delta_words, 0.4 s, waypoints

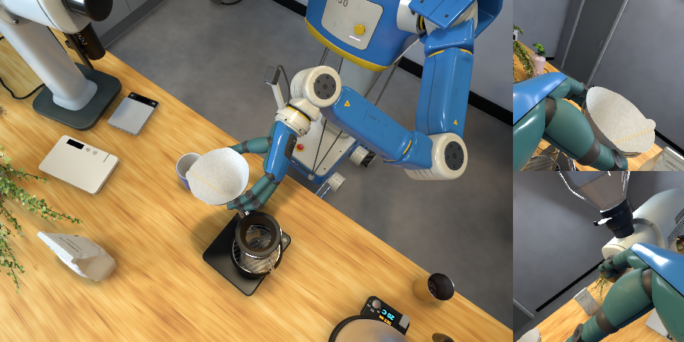R -128 304 628, 10 37 -92, -100 5 -9, 96, tips 15 -12 123, 21 106 124, 4 106 125. L -53 536 227, -88 41 -23, -25 0 97, 78, tips 15 0 125, 20 -96 126, 4 -90 125. Base. Camera 872, -1 91 41, 100 1 0

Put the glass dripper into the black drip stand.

R right 1 near 1 tipaway 0 L right 62 down 1 near 76 ccw 2 close 14t501490501i501508501m500500500 B500500500
